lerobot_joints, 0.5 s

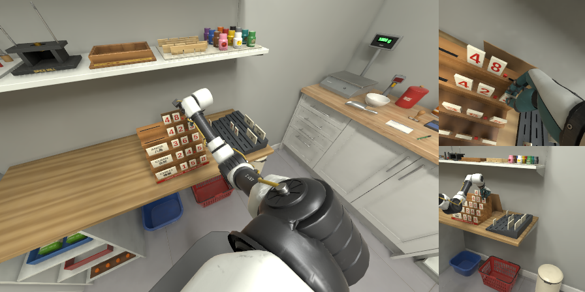R joints 38 23 83 15 -81 23, 612 -403 205, 10 14 -98, 91 -41 4, 1, tips 14 38 125, 24 53 126, 6 56 125, -10 43 56, -22 42 51. Torso joints 441. Base. Head -45 46. Camera 50 -62 686, 49 -49 -72, -70 -71 0
{"j1.pos": 38.4, "j2.pos": 22.7, "j3.pos": 82.6, "j4.pos": 14.8, "j5.pos": -81.4, "j6.pos": 22.9, "grip.pos": 2, "thumb_x.pos": 13.7, "thumb_y.pos": 37.9, "thumb_z.pos": 124.7, "index_x.pos": 24.1, "index_y.pos": 53.1, "index_z.pos": 126.0, "middle_x.pos": 5.7, "middle_y.pos": 55.6, "middle_z.pos": 125.0, "ring_x.pos": -10.4, "ring_y.pos": 43.1, "ring_z.pos": 55.6, "little_x.pos": -22.2, "little_y.pos": 41.6, "little_z.pos": 50.7, "t1.pos": 441.4, "forward.pos": 0.0, "left.pos": 0.0, "turn_left.pos": 0.0, "pan.pos": -44.8, "tilt.pos": 45.7}

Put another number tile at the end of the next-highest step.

{"j1.pos": 38.4, "j2.pos": 22.7, "j3.pos": 82.5, "j4.pos": 14.8, "j5.pos": -81.4, "j6.pos": 22.9, "grip.pos": 19, "thumb_x.pos": 14.2, "thumb_y.pos": 31.1, "thumb_z.pos": 124.4, "index_x.pos": 24.1, "index_y.pos": 63.2, "index_z.pos": 125.1, "middle_x.pos": 5.8, "middle_y.pos": 62.5, "middle_z.pos": 125.1, "ring_x.pos": -10.4, "ring_y.pos": 41.6, "ring_z.pos": 59.7, "little_x.pos": -21.7, "little_y.pos": 40.1, "little_z.pos": 54.2, "t1.pos": 441.4, "forward.pos": 0.0, "left.pos": 0.0, "turn_left.pos": 0.0, "pan.pos": -44.6, "tilt.pos": 45.7}
